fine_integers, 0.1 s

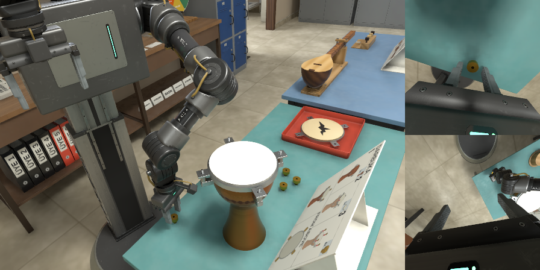R 360 -143 545, 0 0 -100, 0 100 0, 110. L 386 39 40, 0 0 -100, 41 -91 -1, 44. Base. Camera 989 -205 780, -69 45 -57, 60 79 -10
35982,-14324,54476,-1,31402,34,11000,38551,3920,4004,-30676,-6543,18,4374,0,0,0

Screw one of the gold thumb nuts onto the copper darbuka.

35995,-14313,54476,0,31400,32,11000,38561,3915,2491,-30563,-7089,-2,4374,0,0,1
